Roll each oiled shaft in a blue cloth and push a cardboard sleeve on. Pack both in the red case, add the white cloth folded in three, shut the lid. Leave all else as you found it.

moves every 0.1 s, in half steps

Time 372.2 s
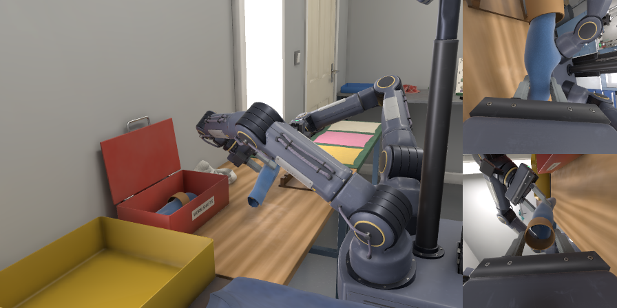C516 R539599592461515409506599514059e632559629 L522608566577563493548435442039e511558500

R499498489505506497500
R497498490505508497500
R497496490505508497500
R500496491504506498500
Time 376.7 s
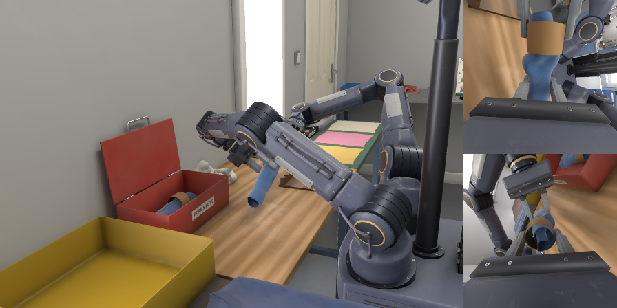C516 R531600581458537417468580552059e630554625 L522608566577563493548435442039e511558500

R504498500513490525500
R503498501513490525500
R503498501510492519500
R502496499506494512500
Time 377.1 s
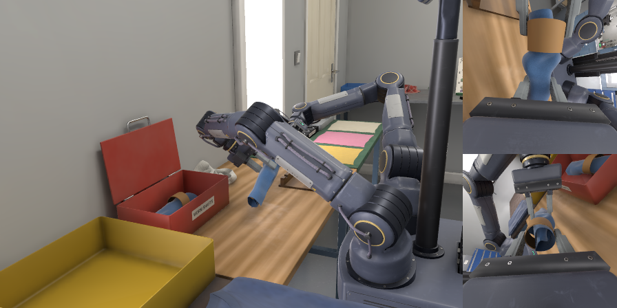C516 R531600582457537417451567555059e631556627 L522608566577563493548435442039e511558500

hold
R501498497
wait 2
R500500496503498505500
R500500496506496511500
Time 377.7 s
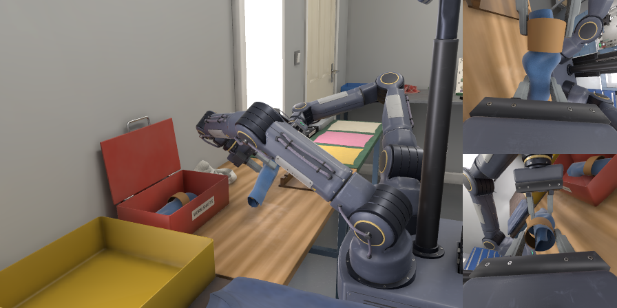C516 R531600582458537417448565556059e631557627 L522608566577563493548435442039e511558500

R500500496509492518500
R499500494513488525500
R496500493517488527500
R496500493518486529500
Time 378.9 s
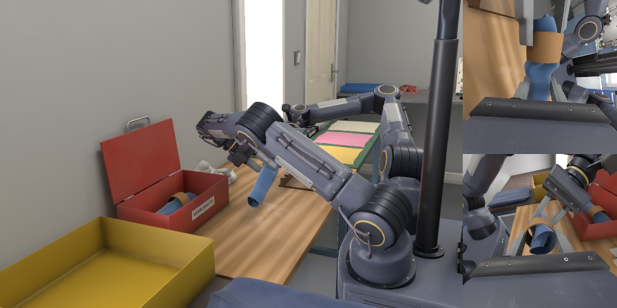C516 R528601579458537417412504547059e631568634 L522608566577563493548435442039e511558500

R496500493517486527500
R496500493516486530500
R496500493517486532500
R496500493517486532500
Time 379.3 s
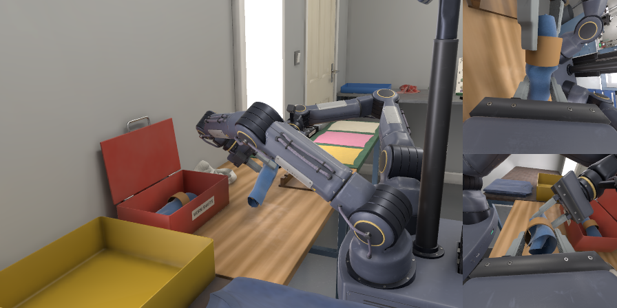C516 R528602579458538418409480537059e630572636 L522608566577563493548435442039e511558500

R495500491517486527500
R496500493516488526500
R497498495510490519500
R500500496507494514500
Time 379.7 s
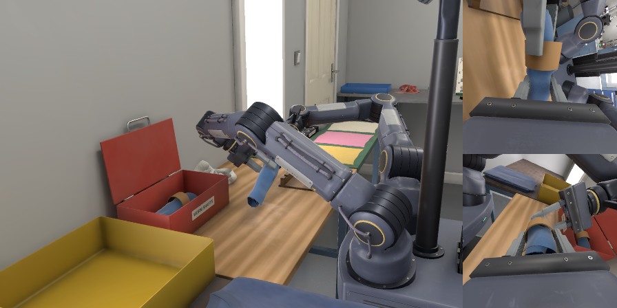C516 R527602578458539418412460526059e629576637 L522608566577563493548435442039e511558500

hold
hold
hold
R500498496502498504500
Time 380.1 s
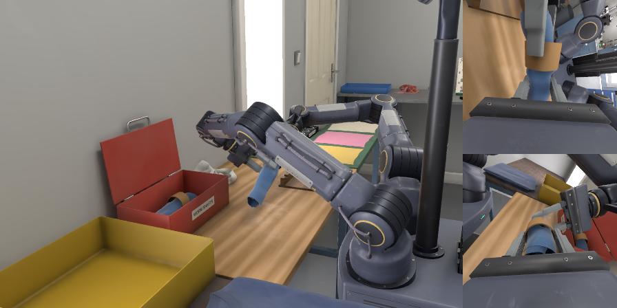C516 R527602577458539418413457525059e629577638 L522608566577563493548435442039e511558500

R500498496504496507500
R497500495508494511500
R497500495511492517500
R498500492511490521500
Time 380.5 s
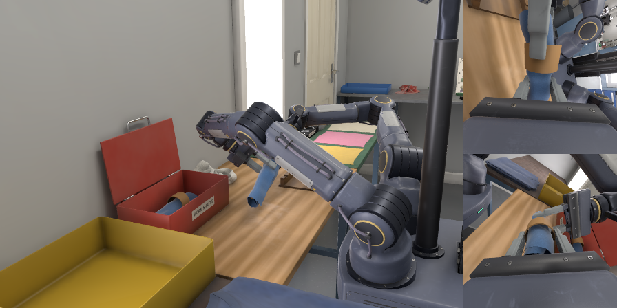C516 R526602577458539418417447517059e628578638 L522608566577563493548435442039e511558500

R498500492512488523500
R496500493514488522500
R496500493514490522500
R495502491515490524500
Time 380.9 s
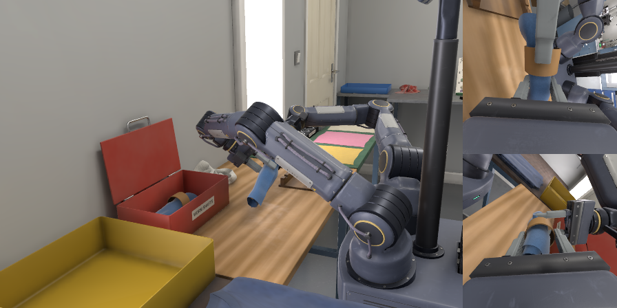C516 R525602576458540418426433505059e626582639 L522609566577563493548435442039e511558500

R497502490513488525500
R496500493514490522500
R497500495511492517500
R499500494507494514500
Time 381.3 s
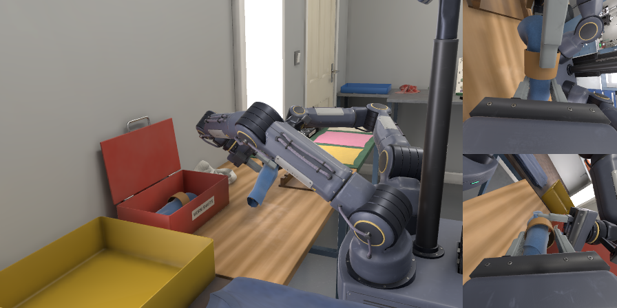C516 R524603575458540418437423494059e625585640 L522608566577563493548435442039e511558500

R499500494506496511500
hold
hold
hold
hold
R501498497500500500529
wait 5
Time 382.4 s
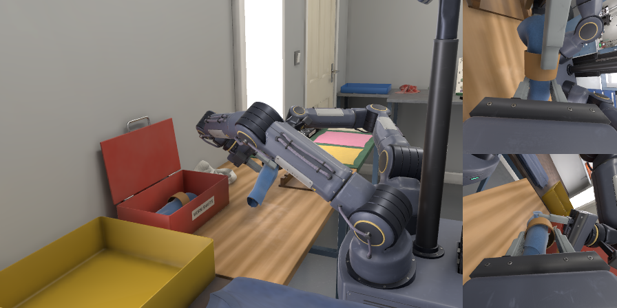C516 R524603575458540419439421492059e625586640 L522608566577563493548435442039e511558500

hold
hold
hold
hold
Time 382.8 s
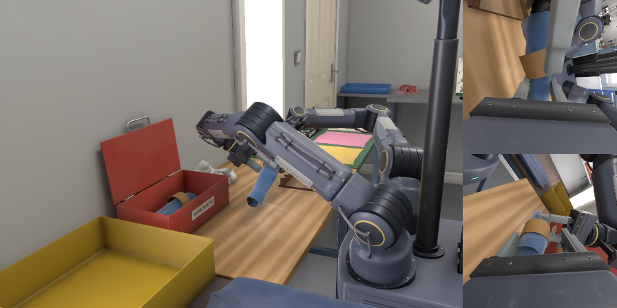C516 R524603575458540419439421492088e625586640 L522608566577563493548435442039e511558500

hold
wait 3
R504496503
R507494510
R512490519
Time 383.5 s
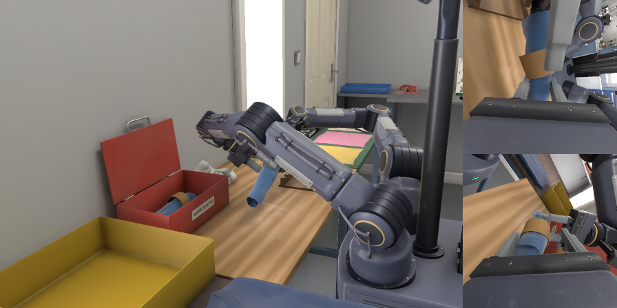C516 R525603576458540419439421492088e626586640 L522608566577563493548435442039e511558500

R515488524
R518486529
R518486531
R519484533
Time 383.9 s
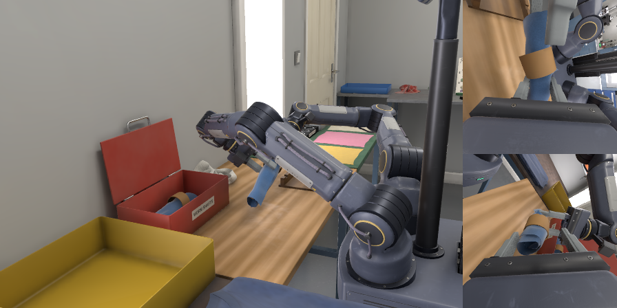C516 R528600582458540419439421492088e630586640 L522608566577563493548435442039e511558500

R519484533
R519484533
R520484530
R518486531
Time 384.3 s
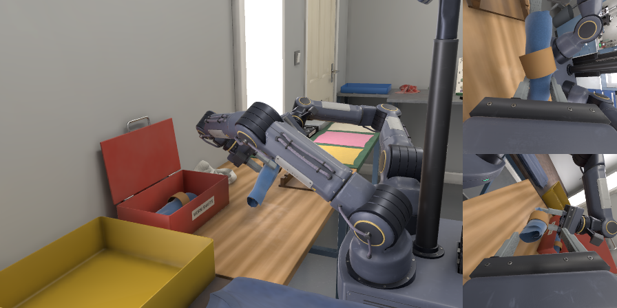C516 R532597590458540419439421492088e634586639 L522608566577563493548435442039e511558500

R516488526
R512490519
R509492513
R505494506
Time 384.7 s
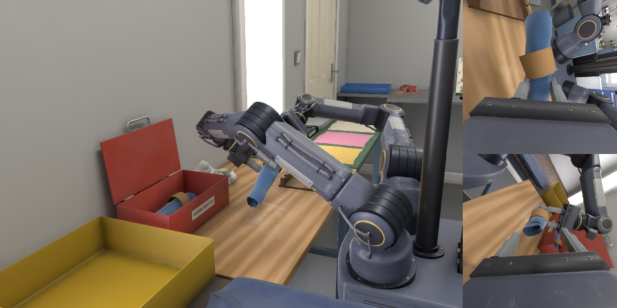C516 R535595595458540419439421492088e636586639 L522608566577563493548435442039e511558500

hold
hold
hold
R499500498501502497500 L497494495501500502500
R498500501499504494500 L492494493500498504500
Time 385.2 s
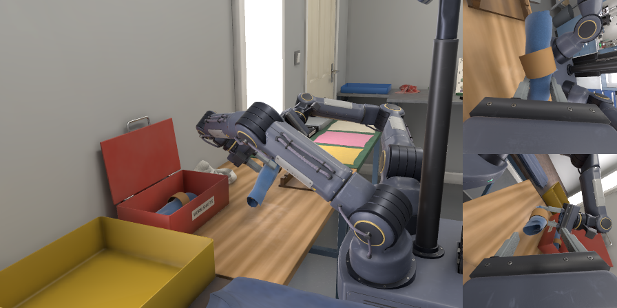C516 R535595595458541419439421492088e636585639 L522608566577564493549435442039e511557500

R497498504499508489500 L483492489497498511500
R497498506498510483500 L476490483495496516500
R494500510498516479500 L468486478493496522500
R492502511495520473500 L462484475491494525500
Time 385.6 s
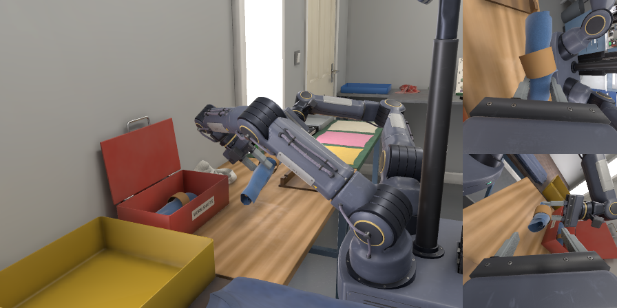C516 R533595597457544422430429499088e636581638 L517607563569572493557439445039e513554498

R492500515496522471500 L459484474489494526500
R492500515495522469500 L455482474490496528500
R491500514496520471500 L452484473492496527500
R491502514497520472500 L449484475492494529500
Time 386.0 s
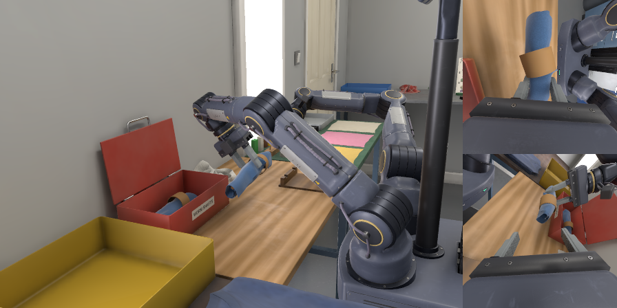C516 R531596601455551427417446513088e635572635 L507604558554583489571448452039e516549497

R492502515496522471500 L447488480496496527500
R494500514495522469500 L447488485499498523500
R494500514495522469500 L445494490501498520500
R492502515496522471500 L442494492503498519500
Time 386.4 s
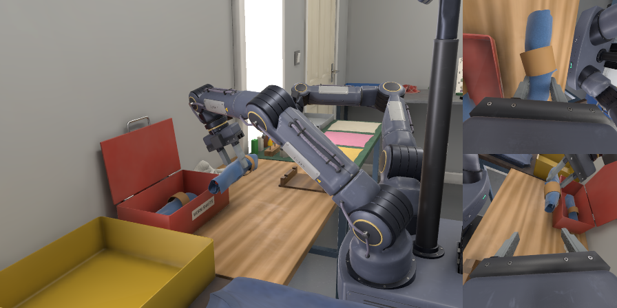C516 R530596604456559432410466528088e633564632 L496603555539591489580460455039e517548496

R492502515496524471500 L440496493505498518500
R493500517495524469500 L441496495506500520500
R494500514495522469500 L440496493506500520500
R496500513496520471500 L438494494506498520500
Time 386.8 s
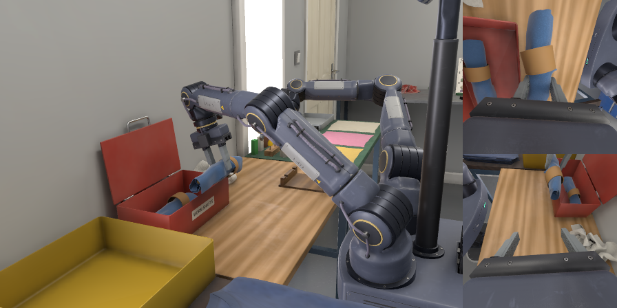C516 R528597608459566437411488544088e629558629 L483603554527596492585473454039e517549497

R494500514496520471500 L436494495506498520500
R494502514495522469500 L438494494506500520500
R494502514496522471500 L443496494505500518500
R493500513498522470500 L447496494504498516500
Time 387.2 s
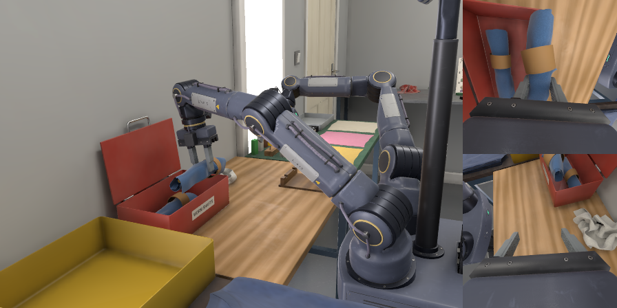C516 R527598611464571440417506556088e623554626 L472602553515599495588485454039e515550498

R490502512499524471500 L453494495504498516500
R488504511500526475500 L460494496505500513500
R484508508502528478500 L473494496503500510500
R477508508505530479500 L485496497
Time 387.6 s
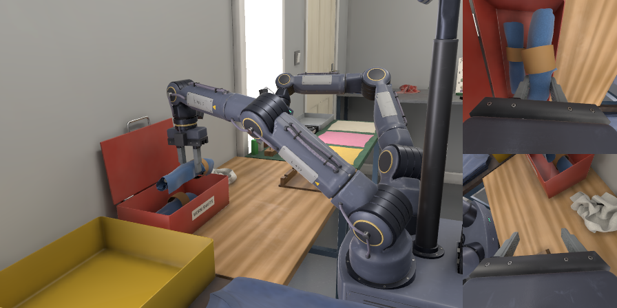C516 R524599614469578446434523571088e618551624 L462602553504600498589495455039e514552498

R474512507508530480500 L494496497501500502500
R471512506510532481500
R473512505511532483500e470492491 L503494496
R473510505510530484500
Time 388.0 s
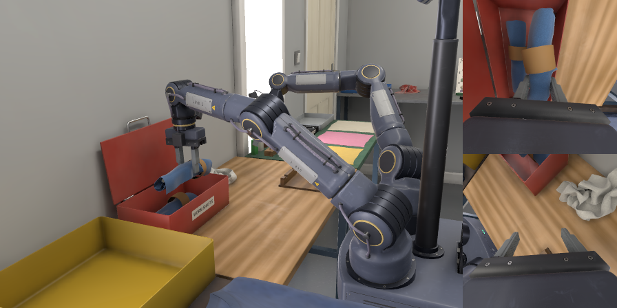C516 R518601616470585457452526584088e612549622 L460602553503600498589496455039e514552498

R474512507509530482500
R473512505510532481500
R473512505511534483500
R473512505511534483500
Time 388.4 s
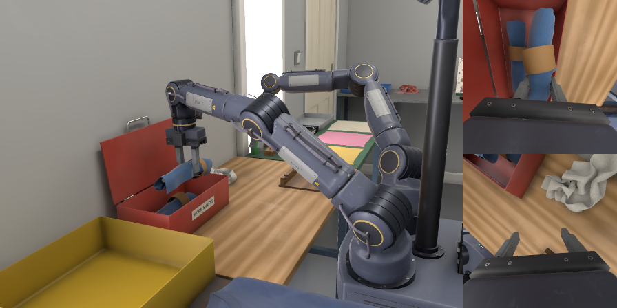C516 R512604618473592471479524595088e605547619 L461602553503600498589496455039e514552498

R473512505509534482500
R475512504509532482500
R476512506511532483500
R478512505511530483500
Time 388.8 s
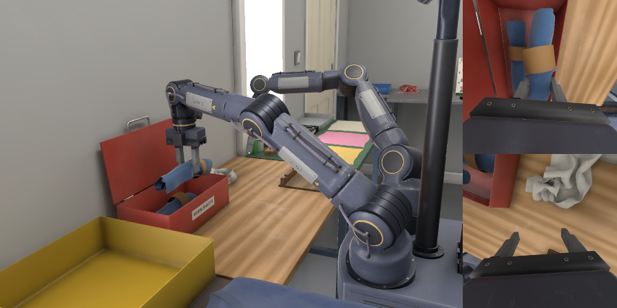C516 R507607619479596482502519598088e595547615 L461602553503600498589496455039e514552498

R478510505509530482500
R475510504509532482500
R475512504510532484500
R479510504510530484500
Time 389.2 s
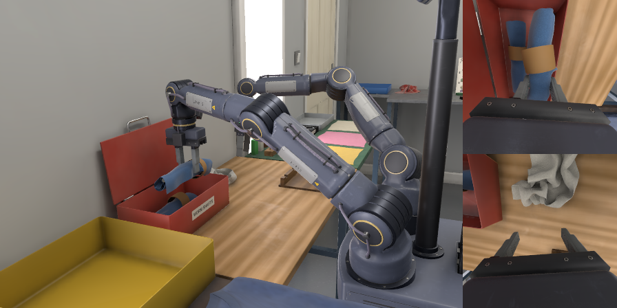C516 R501610620489599492526510596088e584549612 L461602553503600498589496455039e514552498

R484508504508526485500
R486506503507520487500
R491504500505514493500
R496502500503508496500
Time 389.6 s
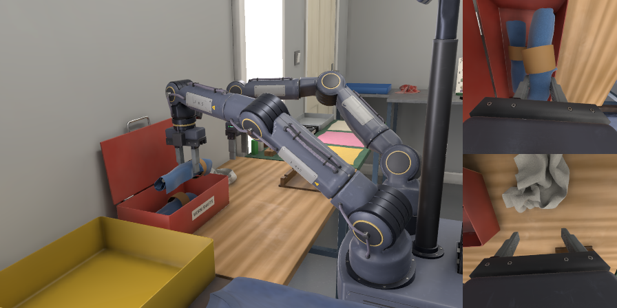C516 R497612621499600499544501590088e575552608 L460602552503600498589496455039e514552498

R499500498502504499500
hold
R502498499500500500500
hold
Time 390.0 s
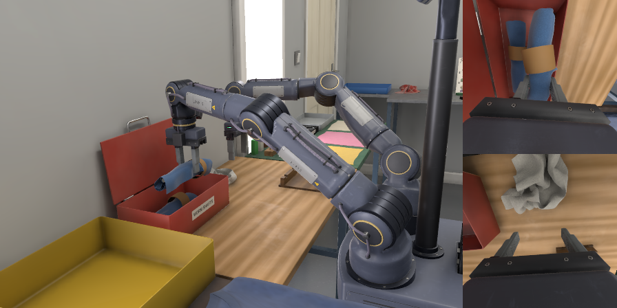C516 R497612621500600500546500589088e575552608 L461602552503600498589496455039e514552498

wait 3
L504496498
R504498498
hold
hold
R502498499
hold
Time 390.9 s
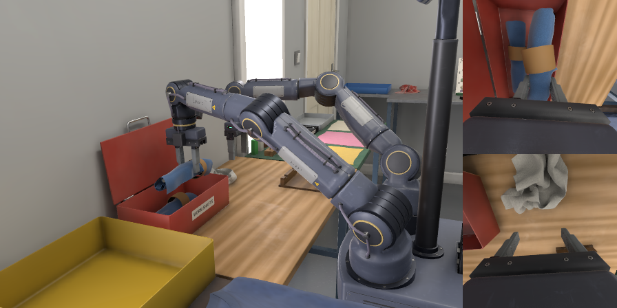C516 R497612622500600500546500589088e575552608 L461602553503600498589496455039e514552498

L504500498
L504506498
L502516499499500498500
L502528499498500496500
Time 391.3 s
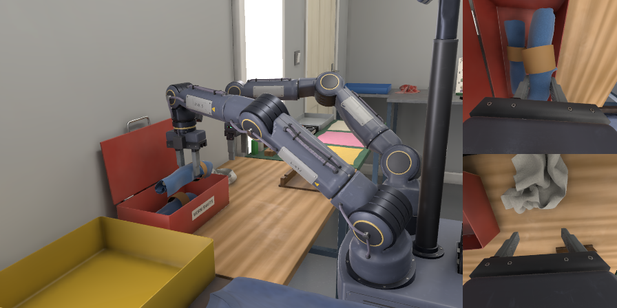C516 R497612621500600500546500589088e575553608 L461605553504600498589495455039e514552498

L502536499497500495500
L503538496497500495500
L503538496497500495500
L502540499497500495500
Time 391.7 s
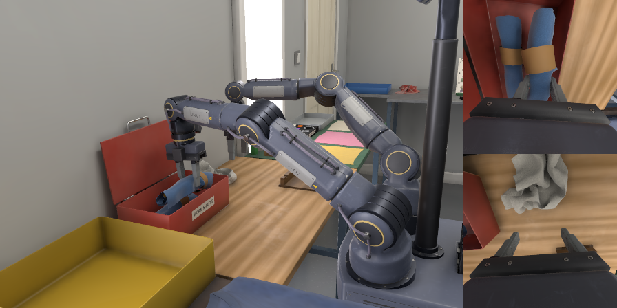C516 R497612622500600500546500589088e575553608 L461614552508600495589490455039e512556499

L502538499497500495500
L502536499497500495500
L502530499
L502528499501500497500
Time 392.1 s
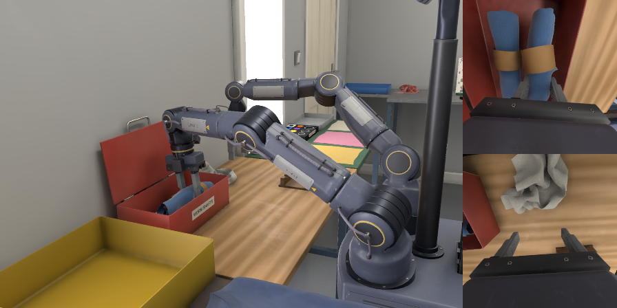C516 R497612622500600500546500589088e575552608 L461623553511599494588487455039e510560501

L503528496500500496500
L503526496
L502528499499500498500
L502528499499500498500
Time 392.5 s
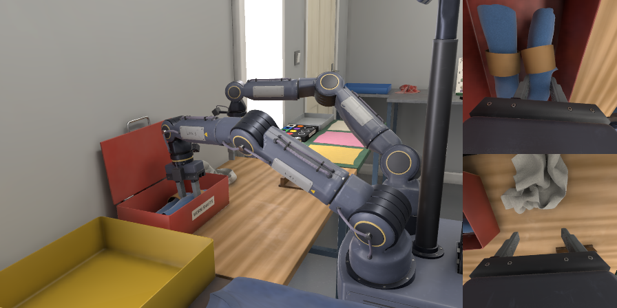C516 R497612621500600500546500589088e575552608 L461629553514599493588485455039e508562501

L502528499498500496500
L501522497
L501518497
L501514497
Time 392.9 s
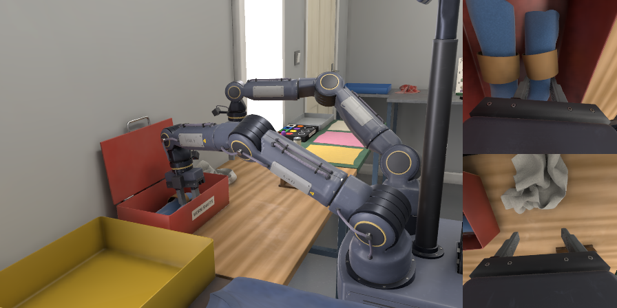C516 R497612622500600500546500589088e575552608 L461635553515599492588483455039e507565502

L502512499
L502508499
L504506498
L504506498499500498500
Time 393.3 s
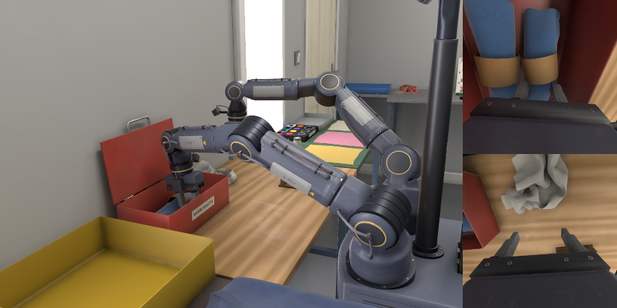C516 R497612621500600500546500589088e575552608 L460637553515599493588484455039e506566502

hold
L504504498
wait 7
L504502498
L504502498500500500508
hold
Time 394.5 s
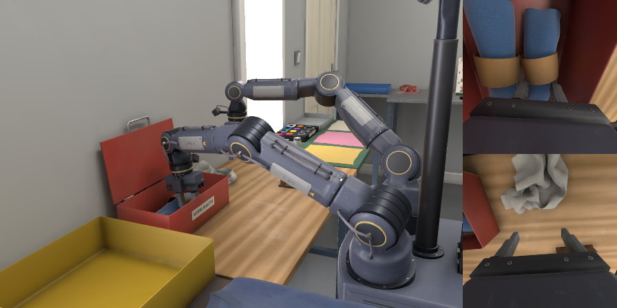C516 R497612622500600500546500589088e575553608 L460637553515599493588483455039e506566502

L504504498500500500512
hold
L501498497498500501503
hold
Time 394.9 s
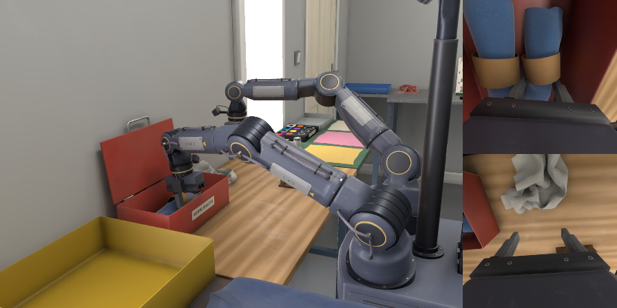C516 R497612622500600500546500589088e575553608 L460637553515599492588483456054e506566502

L502496499500500500500
L502490499
L500484500
L498474501501500502500
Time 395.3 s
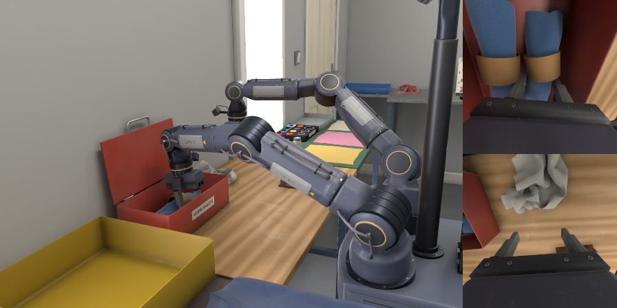C516 R497612622500600500546500589088e575553608 L460635553515599492588483456054e506566502

L498468501
L497462499501500502500
L496460502502500504500
L500456500503500505500
